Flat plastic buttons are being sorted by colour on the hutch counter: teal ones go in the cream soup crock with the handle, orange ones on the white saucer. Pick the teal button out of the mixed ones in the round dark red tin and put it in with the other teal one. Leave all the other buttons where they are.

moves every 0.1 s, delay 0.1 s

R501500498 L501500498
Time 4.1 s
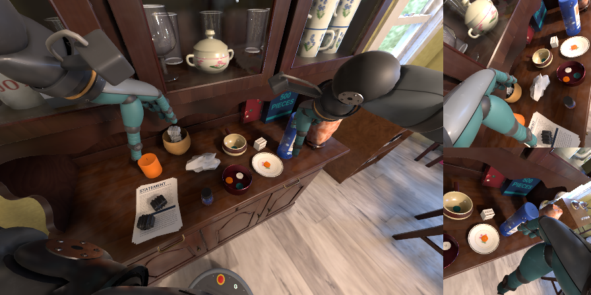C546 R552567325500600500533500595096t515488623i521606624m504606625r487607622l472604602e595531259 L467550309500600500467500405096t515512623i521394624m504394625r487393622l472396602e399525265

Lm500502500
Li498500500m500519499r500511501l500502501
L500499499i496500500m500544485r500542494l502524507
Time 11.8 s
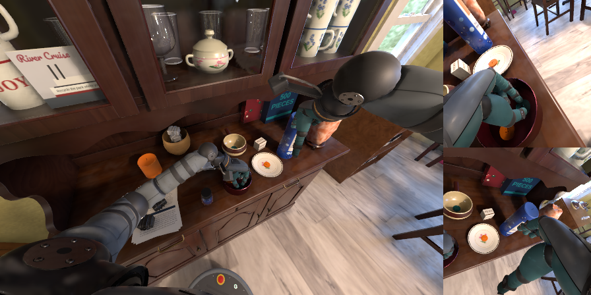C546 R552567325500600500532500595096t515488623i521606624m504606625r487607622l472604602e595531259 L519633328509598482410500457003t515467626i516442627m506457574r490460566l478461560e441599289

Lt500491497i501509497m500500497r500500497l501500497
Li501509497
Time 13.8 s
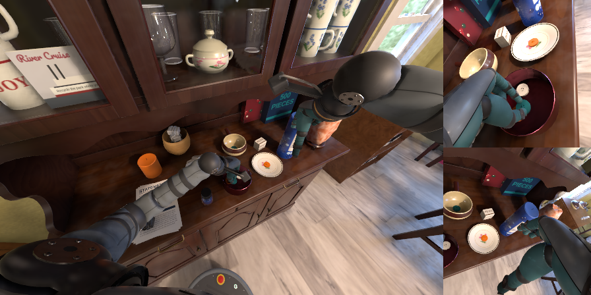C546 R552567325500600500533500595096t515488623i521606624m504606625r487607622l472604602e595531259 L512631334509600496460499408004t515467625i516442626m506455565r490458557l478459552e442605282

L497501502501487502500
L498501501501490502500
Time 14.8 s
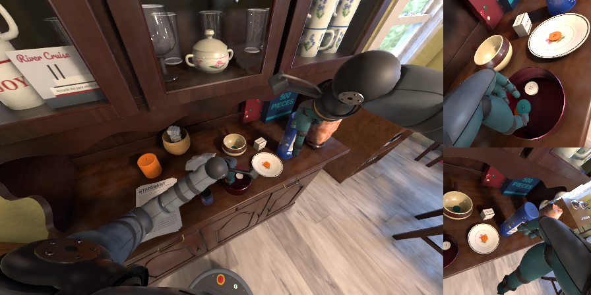C546 R551567325500600500532500595096t515488623i521606624m504606625r487607622l472604602e595531259 L511632335507600498475500403023t515479624i515427625m506456570r490459563l478461557e445606281

Lm500500502l500500502
Lm500500502r500500502
Ll501500502
Lm500500502r500500502
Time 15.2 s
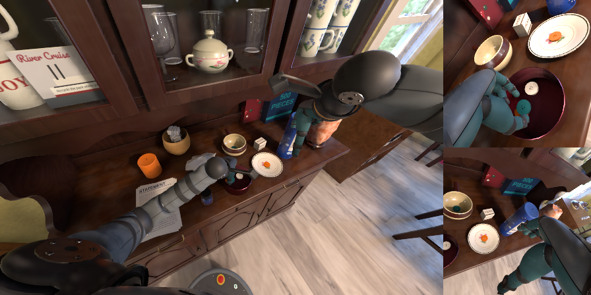C546 R551567325500600500532500595096t515488623i521606624m504606625r487607622l472604602e595531259 L511632335507600498475500403023t515479624i515427625m507456574r490459566l479461560e445606281

hold
L500500498500500501500m500501501
L502503498502500507500
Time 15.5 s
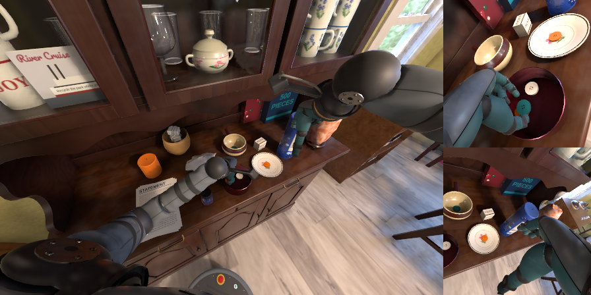C546 R551567325500600500532500595096t515488623i521606624m504606625r487607622l472604602e595531259 L511632335506600498475500403022t515479624i515427625m507456574r490459566l479461560e445606281

L504505498503500513500
L504506497504500516500
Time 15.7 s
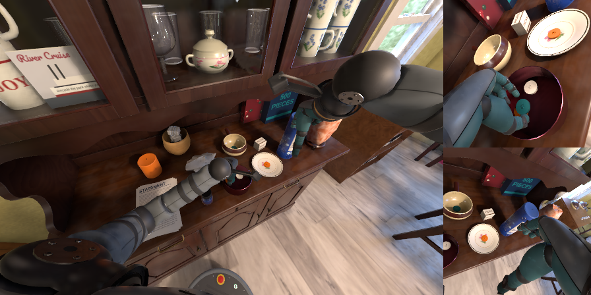C546 R552567325500600500533500595096t515488623i521606624m504606625r487607622l472604602e595531259 L512633334494600501475500403022t515479624i515427625m507457574r490459566l479461560e449606283

L503505498504500515500
L502503498503500509500
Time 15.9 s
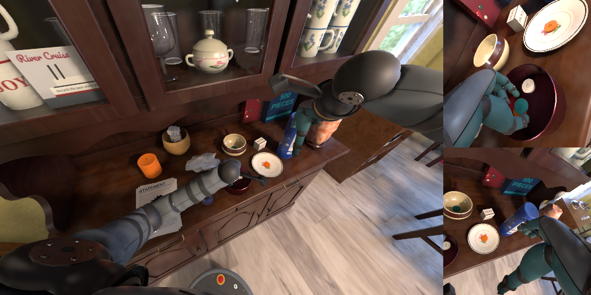C546 R552567325500600500533500595096t515488623i521606624m504606625r487607622l472604602e595531259 L512634334485599504475500403022t515479625i515427625m507457574r490459566l479461560e452606284

L500501498
L499501499
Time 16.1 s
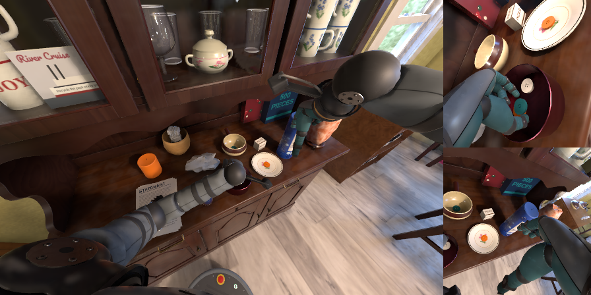C546 R551567325500600500532500595096t515488623i521606624m504606625r487607622l472604602e595531259 L512634334482598505475500403022t515478624i515427625m507457574r490459566l479461560e453605285

Lt500497500i500502500
Lt500495500i500504500
hold
